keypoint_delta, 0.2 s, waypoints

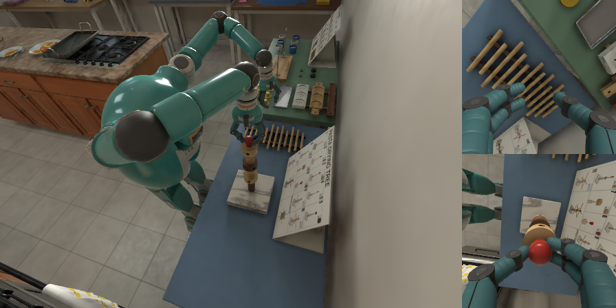R 6 539 505, 0 100 1, 99 0 -10, 22, tips 0 -20 145, 12 18 146, -12 20 146. L 135 713 913, 16 99 -6, 89 -12 44, 38, tips 0 28 146, 12 -27 147, -12 -27 147. Base. Camera 902, -8 77 63, 100 10 0

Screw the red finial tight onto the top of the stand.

R502500501520500510483500489t500525488i500483493m500481493 L501500500496501498504500502t500500500i500500500m500501500
